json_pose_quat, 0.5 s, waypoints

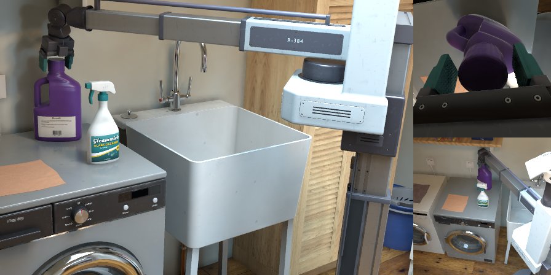R 965 -30 265, 24 -17 -96, -59 -81 0, 80. Base. Camera -58 1784 723, 24 -92 -32, -96 -27 5
{"arm": {"position": [0.965, -0.030, 0.265], "rotation": [0.045, 0.940, -0.307, 0.140], "gripper": 0.080}, "base": [0.000, 0.000, 0.000]}

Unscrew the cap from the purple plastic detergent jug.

{"arm": {"position": [0.964, -0.030, 0.265], "rotation": [0.046, 0.941, -0.307, 0.137], "gripper": 0.047}}
